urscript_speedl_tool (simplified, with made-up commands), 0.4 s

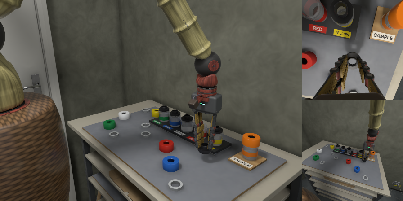R 177 418 783, 1 100 0, 77 -1 -64, 27. Base. Camera 1360, -1 31 95, 100 3 0

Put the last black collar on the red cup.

speedl(in_tool([0.156, -0.103, -0.093, 0.00, 0.00, 0.00]), a=5)
rq_move(213)
set_base([0.000, 0.000, 0.000])
